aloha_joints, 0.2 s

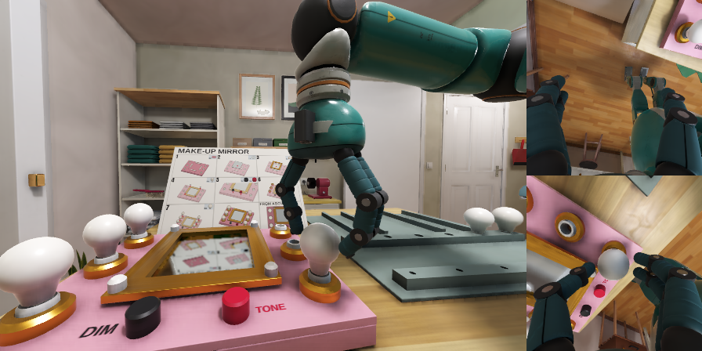R joints 103 73 -63 134 -79 92 61, 360 -168 104, 1 -1 -100, -91 -41 0, 53, tips 0 -35 145, 12 34 146, -12 34 147. L joints 28 120 21 127 -52 91 -40, 320 301 218, 0 0 -100, 0 -100 0, 126, tips 0 75 145, 12 -74 147, -12 -74 147. Torso joints 415. Base. Head -20 2. Camera 186 -31 175, 94 -34 -3, -34 -94 0
[0.486, 2.101, 0.371, 2.223, -0.903, 1.583, -0.698, 1.00, 0.000, 0.075, 0.145, 0.012, -0.074, 0.147, -0.012, -0.074, 0.147, 1.797, 1.281, -1.106, 2.342, -1.372, 1.601, 1.068, 0.42, 0.000, -0.035, 0.145, 0.012, 0.034, 0.146, -0.012, 0.034, 0.147, 0.415, 0.000, 0.000, 0.000, -0.346, 0.028]

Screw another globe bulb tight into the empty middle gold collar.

[0.484, 2.102, 0.370, 2.223, -0.903, 1.581, -0.698, 1.00, 0.000, 0.075, 0.145, 0.012, -0.074, 0.147, -0.012, -0.074, 0.147, 1.792, 1.282, -1.081, 2.338, -1.359, 1.617, 0.866, 0.42, 0.000, -0.035, 0.145, 0.012, 0.035, 0.146, -0.012, 0.035, 0.147, 0.415, 0.000, 0.000, 0.000, -0.346, 0.029]
